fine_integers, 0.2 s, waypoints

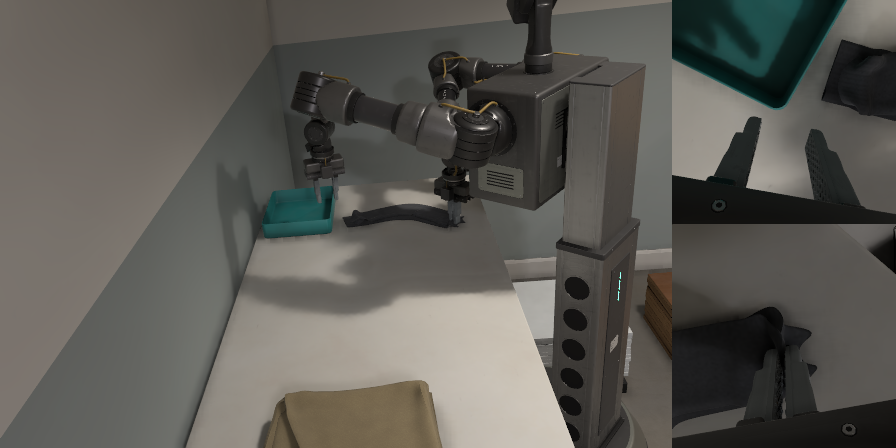R 321 -31 16, 3 0 -100, -100 3 -3, 5. L 597 208 121, 4 -1 -100, -56 -83 -1, 40. Base. Camera -674 1388 867, 65 -62 -43, -72 -68 -11
32074,-3145,1565,-21795,22390,-342,502,59687,20823,12083,30007,-9161,603,3964,0,0,0

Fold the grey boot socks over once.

32345,-3155,1235,-21814,22400,-350,510,59776,20828,12012,30004,-9160,589,3964,21,0,5
